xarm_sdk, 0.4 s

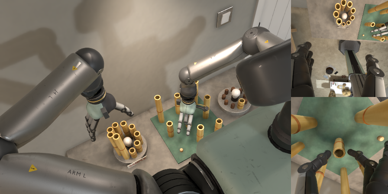R 521 -79 916, -1 0 -100, -68 74 1, 39, tips 0 -30 145, 23 101 130, 0 27 146, -23 101 130. L 438 284 1293, 0 0 -100, 0 -100 0, 126, tips 0 76 145, 23 -74 147, 0 -74 147, -23 -74 147. Base. Camera -39 272 1953, 60 -17 -78, -44 -89 -15
right.set_servo_cartesian([520.8, -78.9, 916.0, 179.4, -0.2, -137.4])
right.set_gripper_position(265)
right.move_thumb(0.0, -29.6, 144.6)
right.move_index(23.0, 100.8, 130.4)
right.move_middle(0.0, 27.4, 146.0)
right.move_ring(-23.0, 100.8, 130.4)
left.set_servo_cartesian([438.3, 284.2, 1293.0, 180.0, 0.2, 0.0])
left.set_gripper_position(850)
left.move_thumb(0.0, 75.7, 144.9)
left.move_index(23.0, -74.0, 146.6)
left.move_middle(0.0, -74.0, 146.6)
left.move_ring(-23.0, -74.0, 146.6)
base.move(0.0, 0.0, 0.0)

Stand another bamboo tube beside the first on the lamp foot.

right.set_servo_cartesian([520.6, -79.0, 909.4, 179.5, -0.1, -137.4])
right.set_gripper_position(184)
right.move_thumb(0.0, -22.5, 144.9)
right.move_index(23.0, 102.4, 128.7)
right.move_middle(0.0, 21.1, 146.5)
right.move_ring(-23.0, 102.4, 128.7)
left.set_servo_cartesian([438.3, 284.5, 1292.9, 180.0, 0.1, 0.0])
